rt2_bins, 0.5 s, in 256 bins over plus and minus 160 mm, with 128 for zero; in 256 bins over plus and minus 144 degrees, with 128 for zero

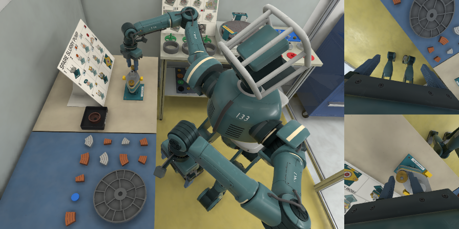R 204 -577 141, -1 1 -100, -30 95 1, 38. L 413 56 247, 0 0 -100, 0 -100 0, 110. Base. Camera 627 235 889, -42 -45 -79, -79 61 8

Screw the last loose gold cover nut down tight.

0 128 128 128 128 127 183 167 128 128 128 128 128 128 0 128 128 128
